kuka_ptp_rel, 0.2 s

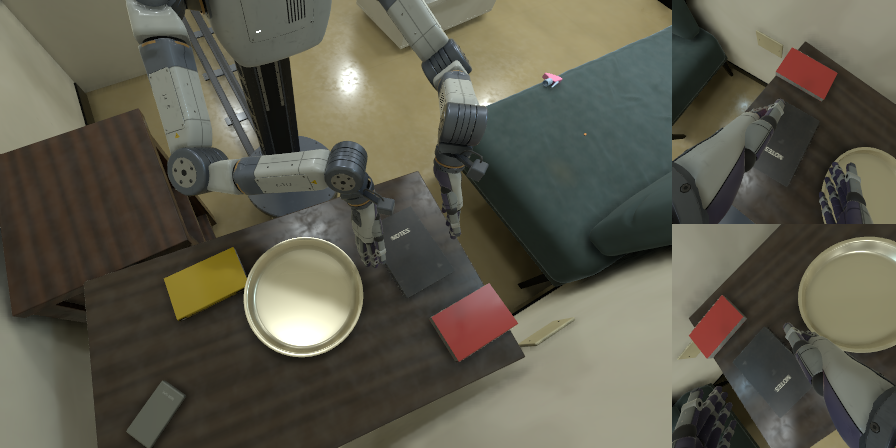R joints 54 15 -53 89 41 -84 136, 627 34 140, 21 78 -59, 38 -62 -69, 28, tips 56 104 74, 26 140 101, 5 153 102, -17 145 98, -40 121 88. L joints 53 24 -43 89 47 -91 106, 639 84 160, 3 -70 -71, -55 -60 57, 29, tips 56 -104 74, 26 -141 100, 4 -153 102, -18 -145 98, -40 -122 85. Torso joints 650. Camera 793 -232 790, -34 21 -92, 47 88 3

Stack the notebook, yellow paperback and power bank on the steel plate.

R: PTP_REL {A1 0.51, A2 -3.42, A3 -0.91, A4 -4.54, A5 -1.50, A6 1.75, A7 -0.21}
R: GRIP(27.2)
L: PTP_REL {A1 -4.00, A2 0.99, A3 2.07, A4 1.46, A5 -1.18, A6 3.18, A7 6.05}
L: GRIP(28.4)
